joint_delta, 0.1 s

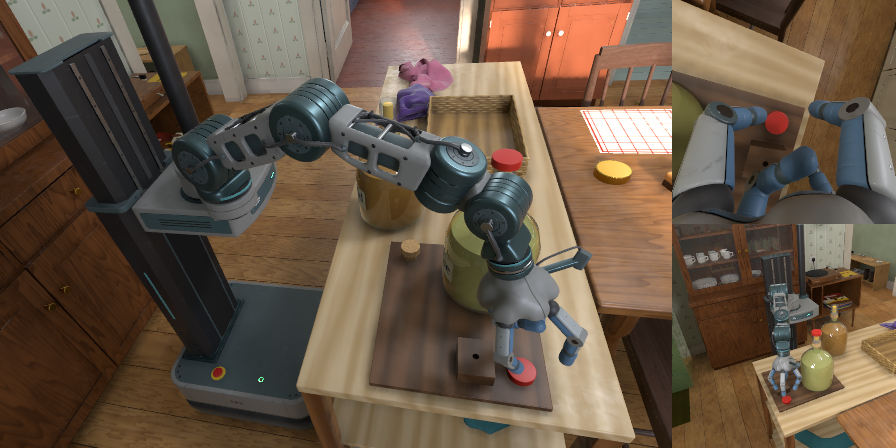R joints 45 -28 59 54 4 49 96, 745 -318 102, 28 -14 -95, -46 -89 -1, 67, tips 0 -43 157, 56 0 157, 0 43 157, 24 0 98. Torso joints 571. Base. Camera 590 -712 705, -23 71 -66, 97 21 -12

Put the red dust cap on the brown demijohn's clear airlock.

R480519541479514486504501t500500500i500500500m500500500r500500501 B500500500
